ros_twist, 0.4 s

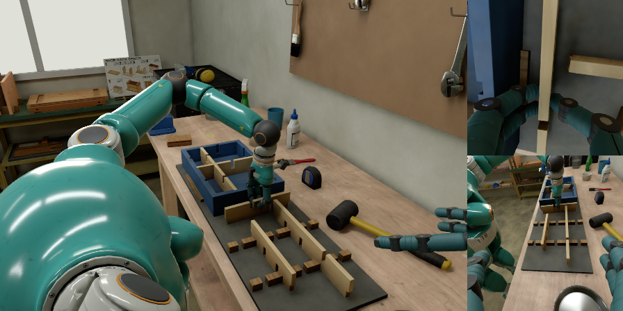R 461 -241 305, -17 87 -46, 99 13 -11, 126, tips 0 -75 146, 12 74 147, -12 74 147. L 449 267 59, -1 15 -99, 4 -99 -15, 5, tips 0 12 144, 12 -10 146, -12 -10 146. Base. Camera 45 -535 637, 34 84 -43, 92 -38 -1

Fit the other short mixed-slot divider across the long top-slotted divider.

right_twist: {linear: {x: 0.000, y: 0.000, z: 0.000}, angular: {x: 0.00, y: 0.00, z: 0.00}}
right_gripper: {position: 0.126}
right_thumb: {thumb_x: 0.000, thumb_y: 0.000, thumb_z: 0.000}
right_index: {index_x: 0.000, index_y: 0.000, index_z: 0.000}
right_middle: {middle_x: 0.000, middle_y: 0.000, middle_z: 0.000}
left_twist: {linear: {x: -0.001, y: -0.003, z: 0.092}, angular: {x: -0.10, y: -0.01, z: 0.02}}
left_gripper: {position: 0.000}
left_thumb: {thumb_x: 0.000, thumb_y: 0.000, thumb_z: 0.000}
left_index: {index_x: 0.000, index_y: 0.000, index_z: 0.000}
left_middle: {middle_x: 0.000, middle_y: 0.000, middle_z: 0.000}
cmd_vel: {linear: {x: 0.000, y: 0.000}, angular: {z: 0.000}}
